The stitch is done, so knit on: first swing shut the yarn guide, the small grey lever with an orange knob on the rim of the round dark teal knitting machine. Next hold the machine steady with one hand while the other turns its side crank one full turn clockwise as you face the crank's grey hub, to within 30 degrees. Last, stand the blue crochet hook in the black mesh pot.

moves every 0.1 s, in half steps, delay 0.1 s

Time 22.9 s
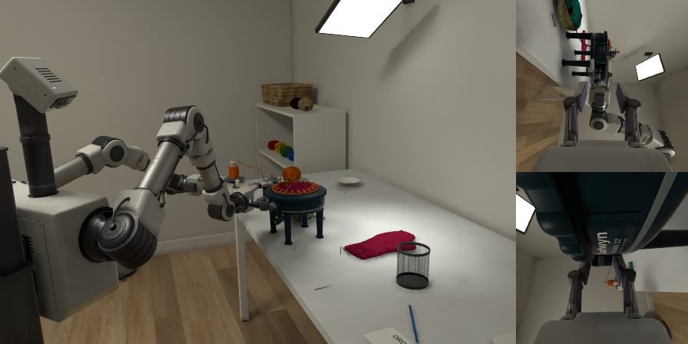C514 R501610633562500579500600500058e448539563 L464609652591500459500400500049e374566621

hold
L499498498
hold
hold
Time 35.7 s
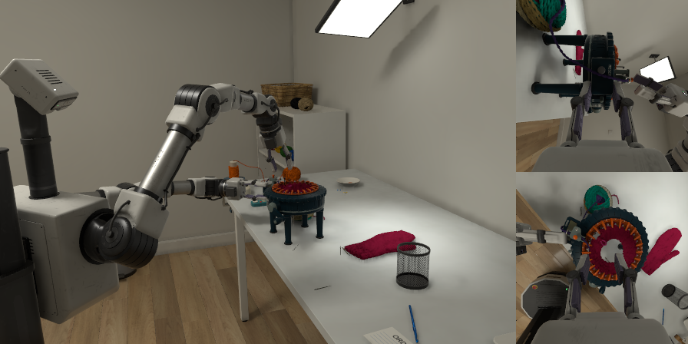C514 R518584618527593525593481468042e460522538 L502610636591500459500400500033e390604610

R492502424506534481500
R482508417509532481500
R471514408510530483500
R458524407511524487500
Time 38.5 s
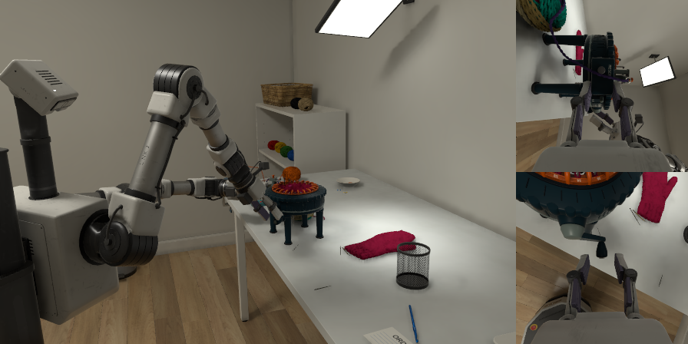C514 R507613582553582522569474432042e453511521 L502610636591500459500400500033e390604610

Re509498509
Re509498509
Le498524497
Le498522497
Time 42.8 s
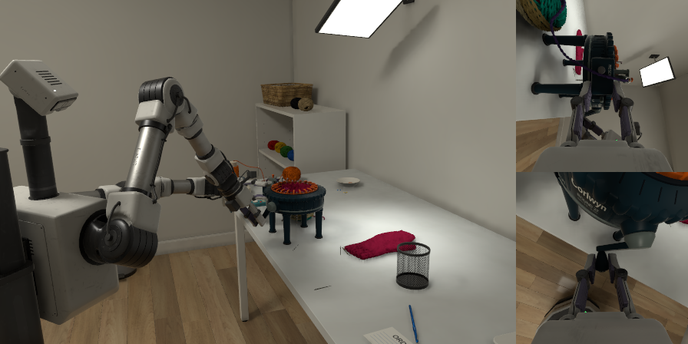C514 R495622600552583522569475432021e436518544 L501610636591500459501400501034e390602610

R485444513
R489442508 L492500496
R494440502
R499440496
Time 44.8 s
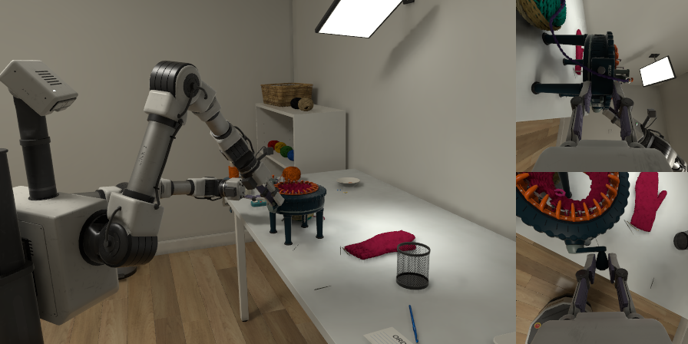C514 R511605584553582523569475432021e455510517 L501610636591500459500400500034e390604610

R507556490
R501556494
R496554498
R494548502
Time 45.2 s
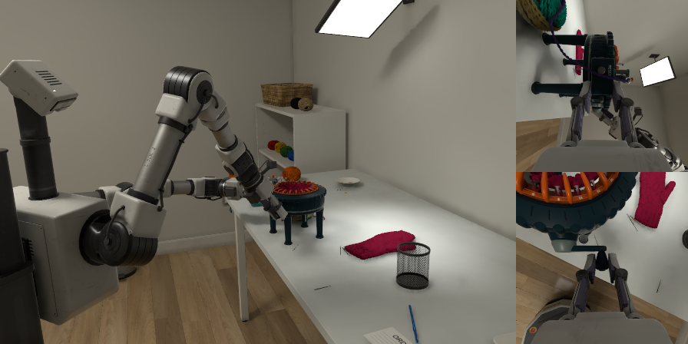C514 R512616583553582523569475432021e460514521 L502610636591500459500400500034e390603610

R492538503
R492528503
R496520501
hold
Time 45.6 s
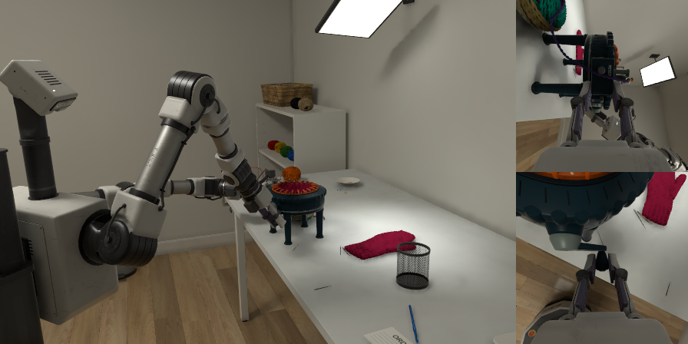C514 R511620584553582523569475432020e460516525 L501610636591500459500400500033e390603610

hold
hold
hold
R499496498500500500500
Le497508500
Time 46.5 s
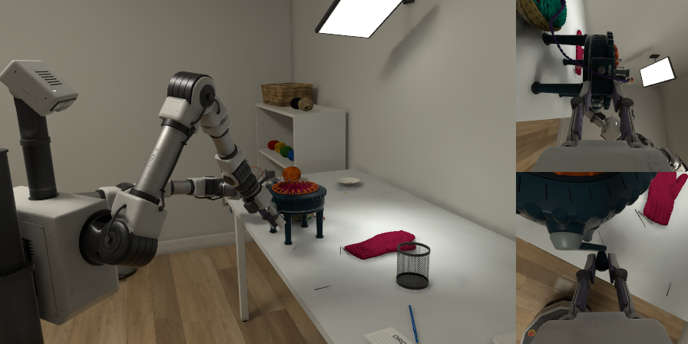C514 R511621584553582523569474432020e460516526 L502610636591500459500400500033e390604610

hold
hold
R496494498
R496494498500500500500
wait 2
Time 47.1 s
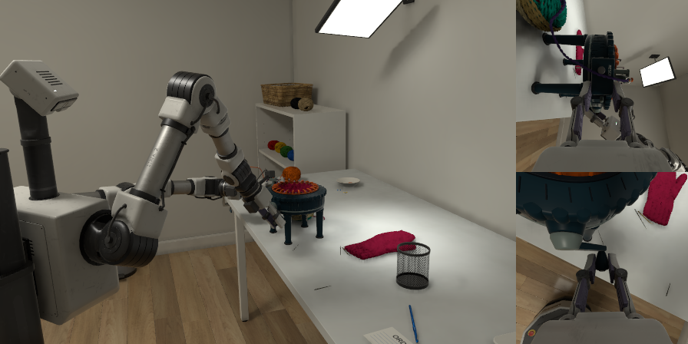C514 R511621584553582522569474432020e459516526 L502610636591500459500400500033e390603610

hold
R497498500502500499538 L494496495502500499520
Le499506498
L494496495
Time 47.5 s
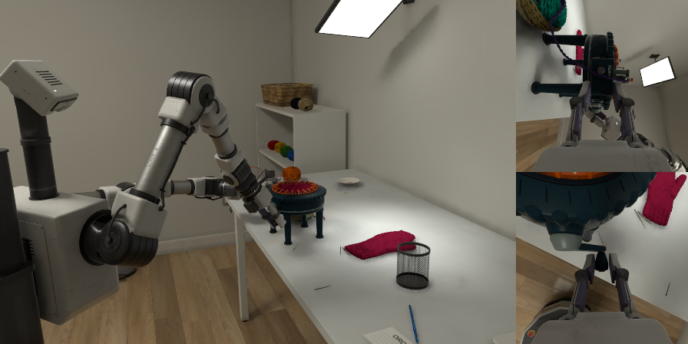C514 R511620584553582522569474432043e459516526 L502610636591500459500400500053e390603610

hold
hold
L492498496
hold
hold
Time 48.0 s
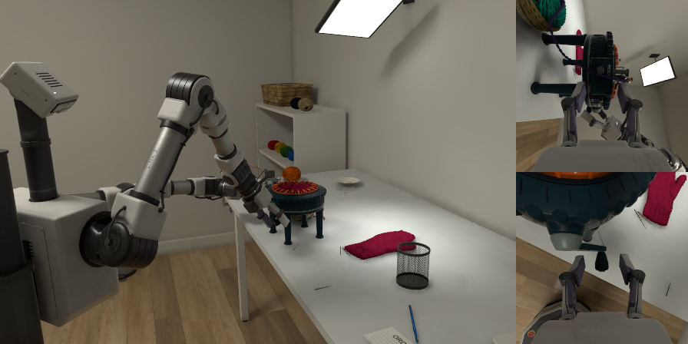C514 R511620584553582523569474432058e459516525 L502610636591500459500400500054e390604610

R495496496 L489498498e502472503
R487488492 L475498503
R481480487 L461494508
R473462483 L441494518
R464434484 L421498527
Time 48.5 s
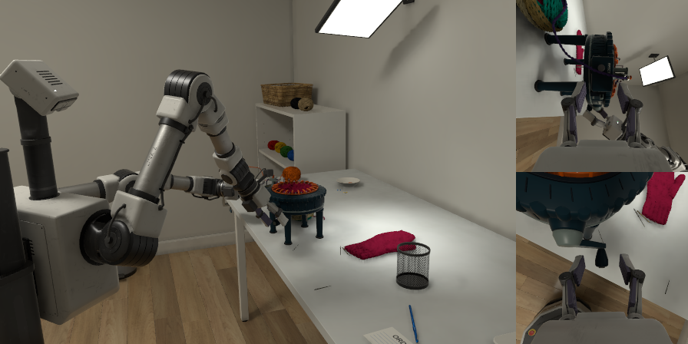C514 R508618583553582523569474432058e456513523 L497610638591499459499400500054e389586611

R462428488505502506500 L404498537
R470446497514506517500 L396498540500500500500
R482472506524508522500 L398500544
R490492510527510527500 L404502542
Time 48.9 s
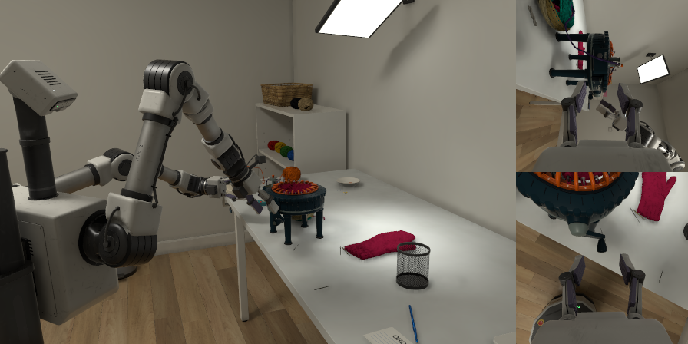C514 R502606581548583527568483429058e451508513 L479609646592499460499400500054e381572616

R491498511527510527500 L420502536
R491500511527510527500 L437500526
R490500510529510526500 L461500514
R490500510529512526500
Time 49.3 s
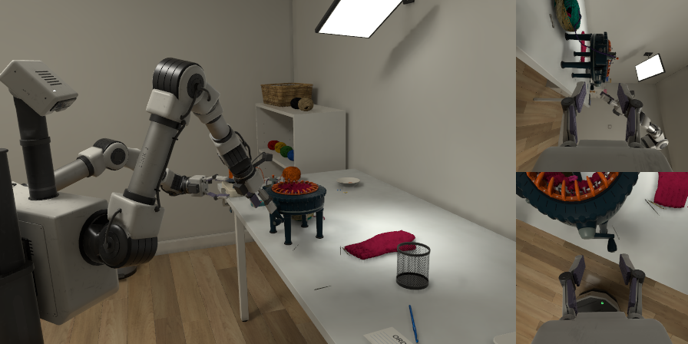C514 R501606584535585539564509424058e460509505 L464610652592499460499400500054e374567621

R490500510526512526500 L496500501
R491500511526512526500
R491500511526512526500
R490500510525512529500
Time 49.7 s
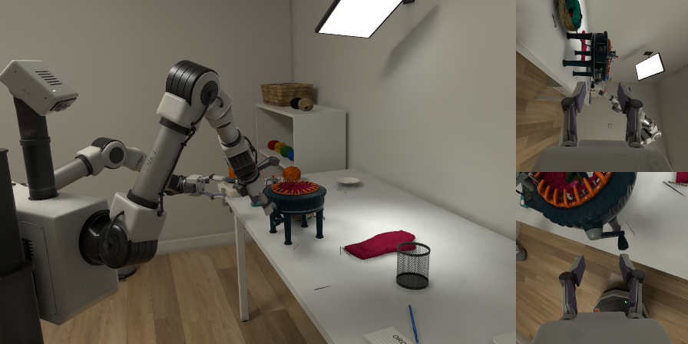C514 R499607586524582553553534423058e468512499 L463610653591500459499400500054e374567621

R490500510525512529500 L496498498
R488500511525512529500
R489500513524514527500
R489500513524514527500
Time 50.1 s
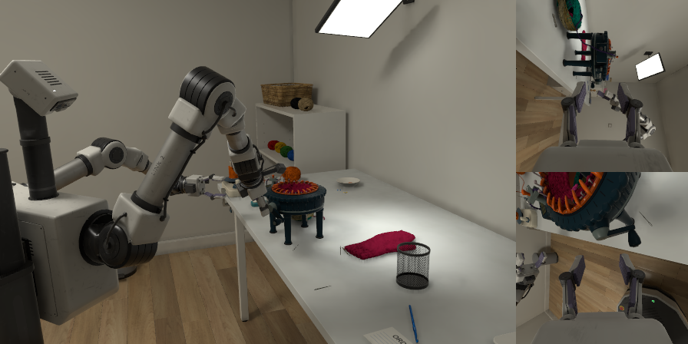C514 R498607589513575565537557427058e475516494 L463610652591500459499400500054e374567621

R489500513524516527500
R488502514524516527500
R486502515523518525500
R486502518522520524500
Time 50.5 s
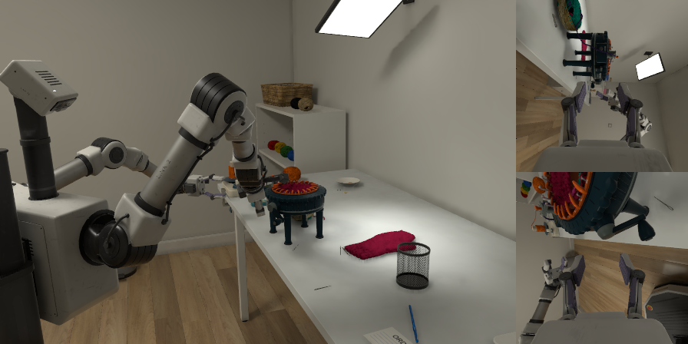C514 R496607592508566575517573434058e480519493 L463610652591500459499400500054e374567621

R487500519522524524500
R485502523521524522500
R484502526522526516500
R485502530521530512500
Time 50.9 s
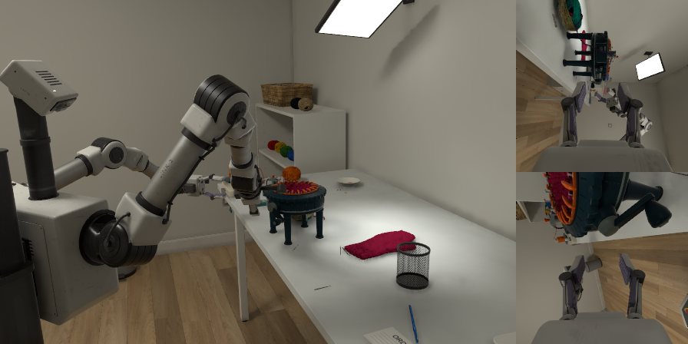C514 R494608597511556582495583445058e478519501 L463610652591500459499400500054e374567621

R486502532521532505500
R487502537520532498500
R488502535520532490500
R490502537521530485500
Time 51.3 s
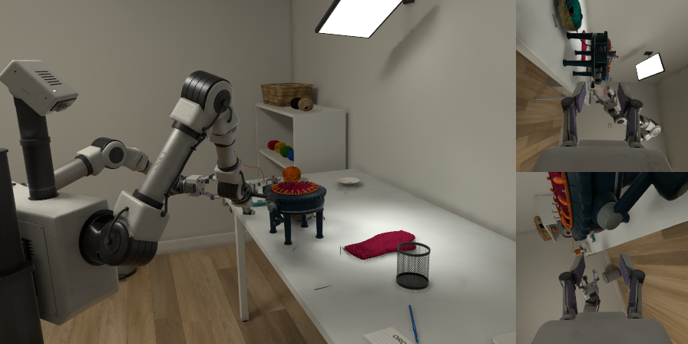C514 R492608604529544585482590460058e463516522 L463610652591500459499400500054e374567621

R490502534523526481500
R492500533525524480500
R493500532526520479500
R493500532529518479500
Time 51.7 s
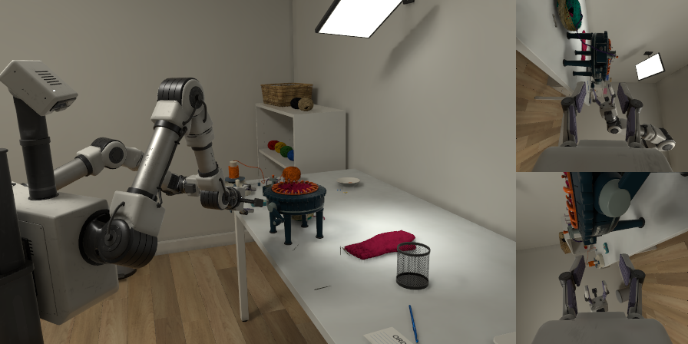C514 R490609611548526584487596477058e446522545 L463610653591500459499400500054e374567621

R496500532530516481500
R502500533530514483500
R509500533523510488500
R518500532
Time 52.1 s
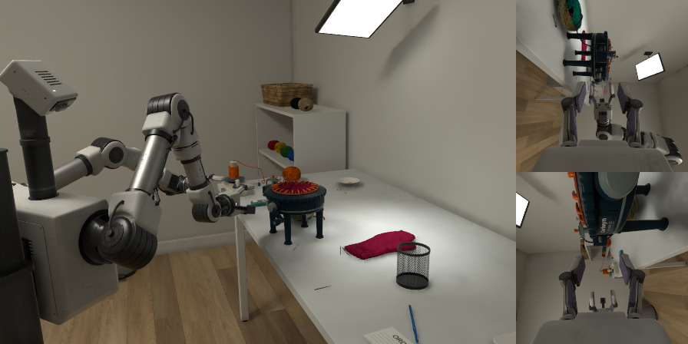C514 R490609618559503581498600497058e439534560 L463610653591500459499400500054e374567621

R518498524503502498500
R511498512
hold
hold
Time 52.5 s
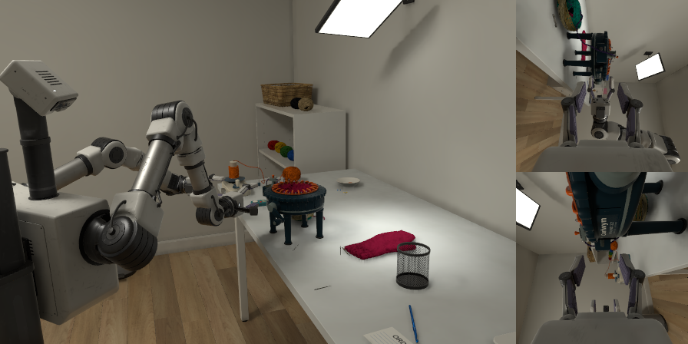C514 R493610622560500580500600500058e441535561 L463610653591500459499400500054e374567621

hold
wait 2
L503500500
hold
hold
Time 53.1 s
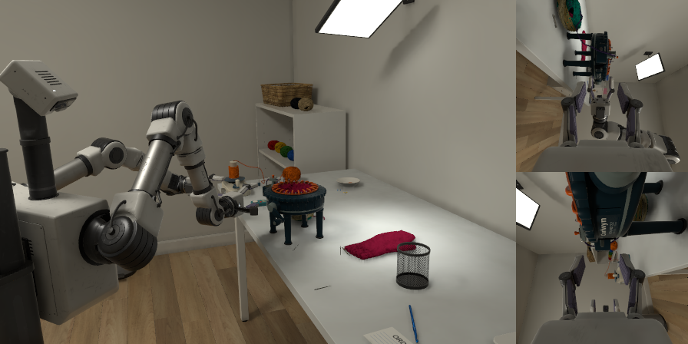C514 R493610622560500580500600500058e441535561 L464610653591500459499400500054e374568621

L499496498
L499496498
hold
R500498500
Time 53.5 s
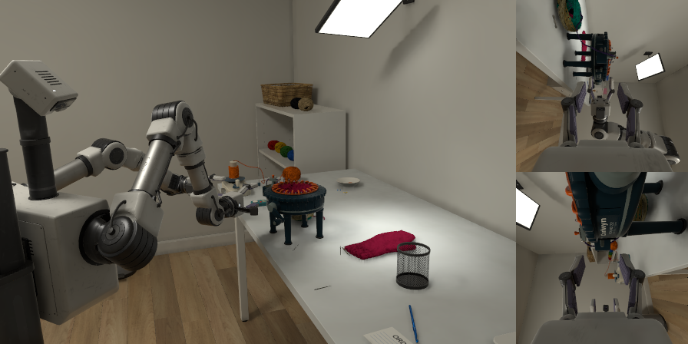C514 R493610622560500580500600500058e441535561 L464610653591500459499400500054e374568621

R510500510
R520500525
R528500536500502500500
R530498542
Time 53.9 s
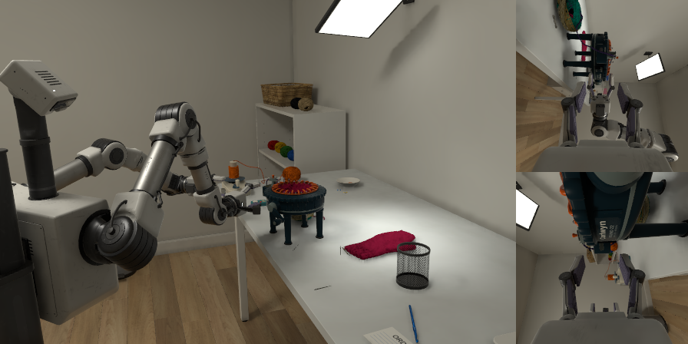C514 R496610626560500580500600500058e443536561 L464610653591500459499400500054e374568621

R527500537
R521498529
R512498516
R504498505
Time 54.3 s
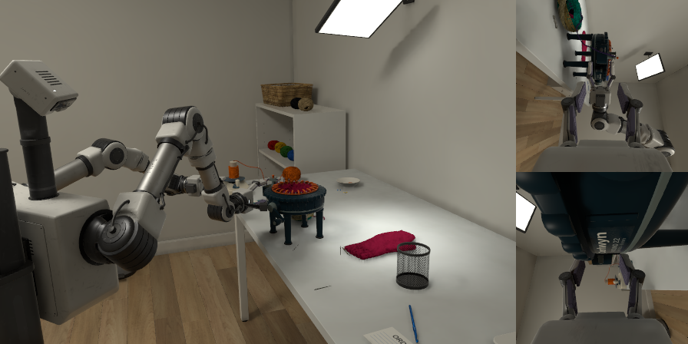C514 R502610633561500580500600500058e448539562 L464610653591500459499400500054e374568621

hold
hold
R499498498500500500462
hold
hold
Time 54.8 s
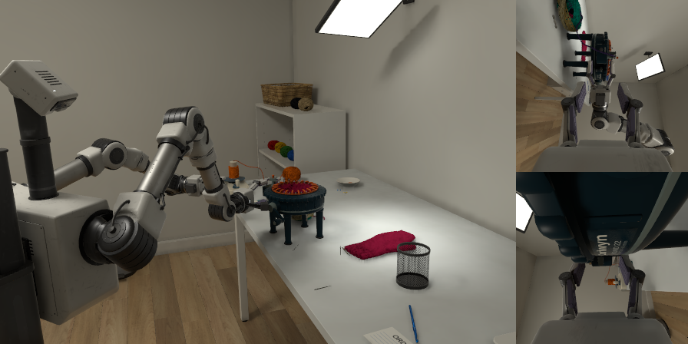C514 R502610633561500580500600500054e448539561 L464610653591500459499400500054e374568621

hold
hold
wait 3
R504498502
R515498511500504500500
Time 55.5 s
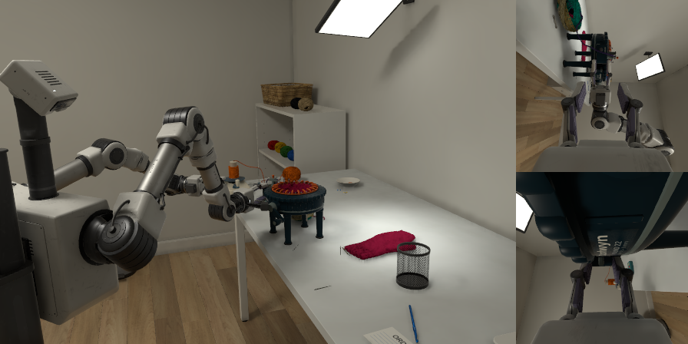C514 R502610633561500580500600500033e448539562 L464610653591500459499400500054e374568621

R530496518500506500500
R540496521500506500500
R543496516500504500500
R545496512500504500500
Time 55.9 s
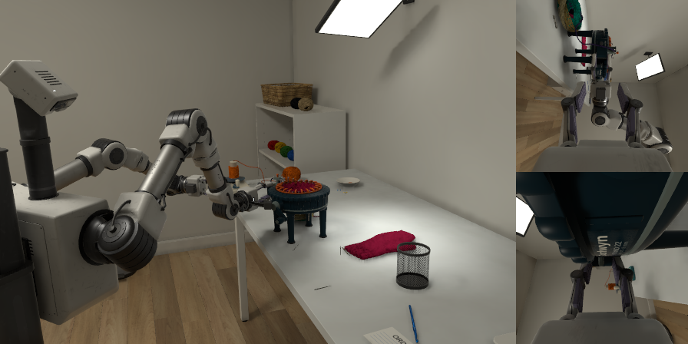C514 R508610637564500577500600500033e453542562 L464610653591500459499400500054e374568621

R545496505500502500500
R545496497500500500500
R547496491500496500500
R552498483500496500500
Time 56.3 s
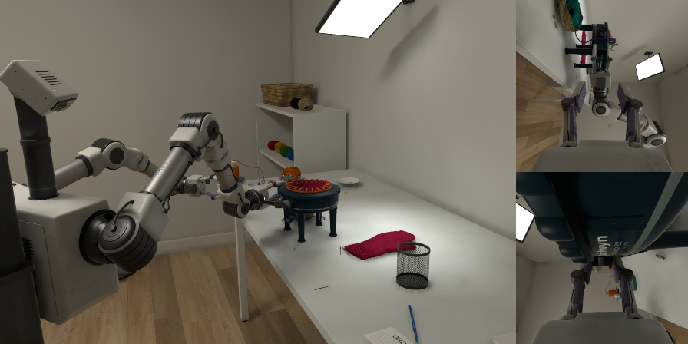C514 R517610638564500577500600500033e462543558 L464610653591500459499400500054e374568621

R555498478500496500500
R555496473500496500500
R553498474
R549498475
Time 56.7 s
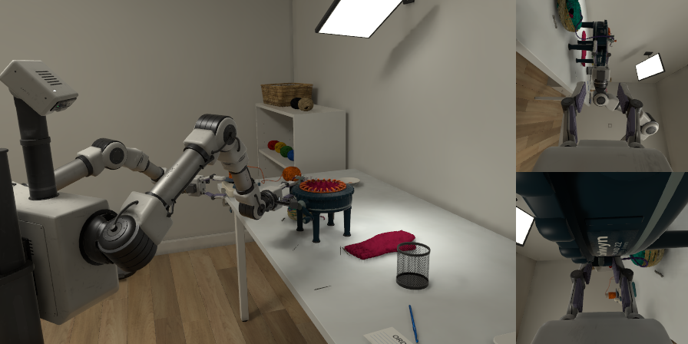C514 R528610634560500580500600500034e475545551 L464610653591500459499400500054e374568621

R542498480
R531498485
R519498489
R510498493
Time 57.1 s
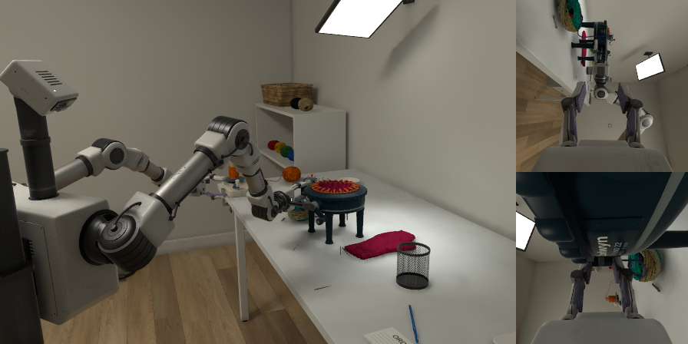C514 R536610631561500580500600500033e480546547 L464610653591500459499400500054e374568621

hold
hold
R499498498
hold
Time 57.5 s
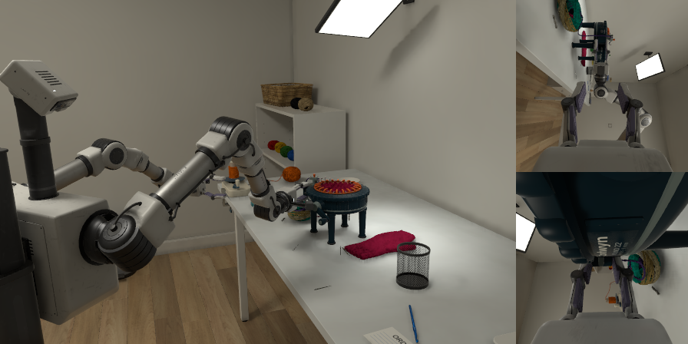C514 R537610630561500579500600500033e481546547 L464610653591500459499400500054e374568621

hold
hold
hold
hold
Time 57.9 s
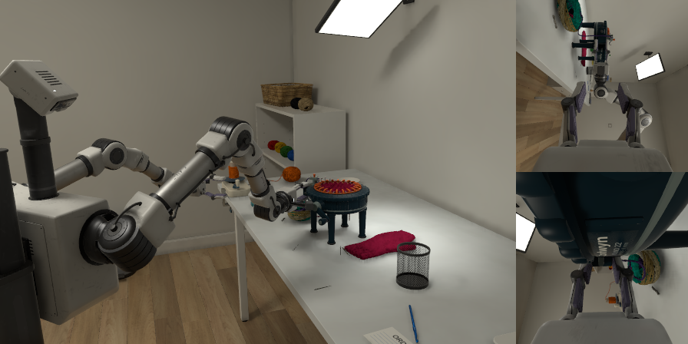C514 R537610630561500579500600500033e480546547 L464610653591500459499400500054e374568621

hold
hold
hold
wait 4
R499498498500500500524
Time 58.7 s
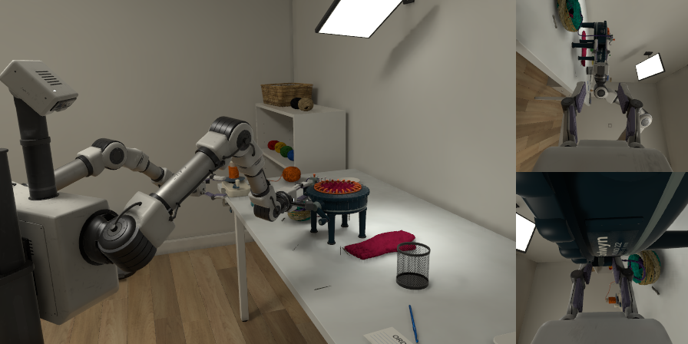C514 R537610630561500579500600500033e480546547 L464610653591500459499400500054e374568621

hold
hold
hold
hold
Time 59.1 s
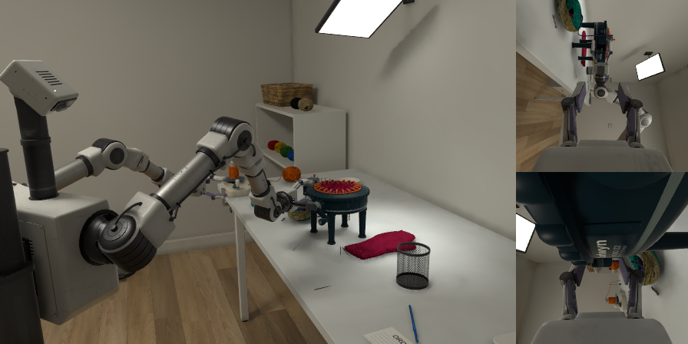C514 R537610630561500579500600500058e481546546 L464610653591500459499400500054e374568621

hold
R496496498
R488496487
R476498470
R463498455
R457498447
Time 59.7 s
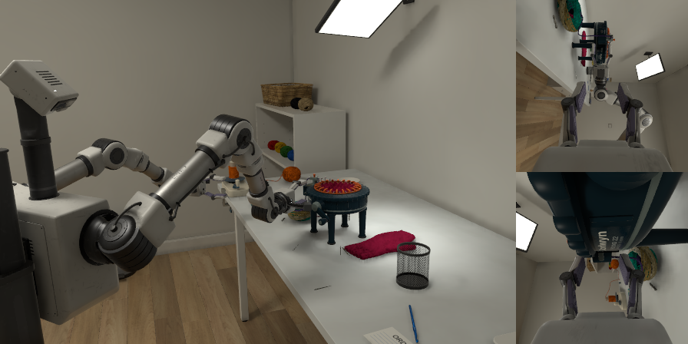C514 R533610625561500579500600500058e480543544 L464610653591500459499400500054e374568621

R462496451
R469498461
R482498478
hold
